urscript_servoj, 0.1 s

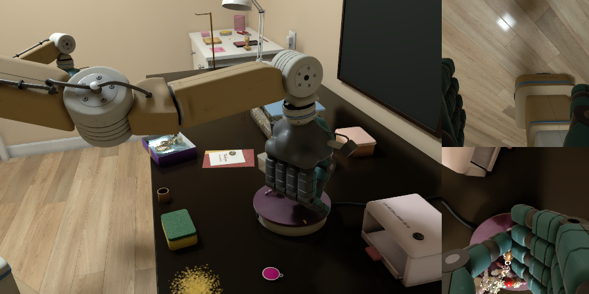R joints 35 68 39 -127 88 -18, 473 -793 830, 8 -10 -99, -95 30 -11, 0, tips 0 -19 177, 43 5 182, 14 5 182, -14 5 182, -43 5 182. L joints 54 15 56 17 -111 98, 643 241 772, -11 0 -99, 0 -100 0, 156, tips 0 97 180, 43 -93 183, 14 -93 183, -14 -93 183, -43 -93 183. Torso joints 426. Camera -147 -1031 1282, 72 52 -45, 56 -83 -6
servoj([0.6086, 1.1822, 0.6812, -2.2121, 1.5356, -0.3159]) # right
rq_move(255) # right
set_thumb([0.000, -0.019, 0.177]) # right
set_index([0.043, 0.005, 0.182]) # right
set_middle([0.014, 0.005, 0.182]) # right
set_ring([-0.014, 0.005, 0.182]) # right
set_little([-0.043, 0.005, 0.182]) # right
servoj([0.9417, 0.2533, 0.9687, 0.2995, -1.9440, 1.7035]) # left
rq_move(0) # left
set_thumb([0.000, 0.097, 0.180]) # left
set_index([0.043, -0.093, 0.183]) # left
set_middle([0.014, -0.093, 0.183]) # left
set_ring([-0.014, -0.093, 0.183]) # left
set_little([-0.043, -0.093, 0.183]) # left
set_torso([0.426])

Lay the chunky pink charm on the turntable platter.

servoj([0.6048, 1.1780, 0.6700, -2.2070, 1.5244, -0.3055]) # right
set_thumb([0.000, -0.012, 0.174]) # right
set_index([0.043, 0.002, 0.181]) # right
set_middle([0.014, 0.002, 0.181]) # right
set_ring([-0.014, 0.003, 0.181]) # right
set_little([-0.043, 0.002, 0.181]) # right
servoj([0.9425, 0.2532, 0.9675, 0.2989, -1.9432, 1.7030]) # left
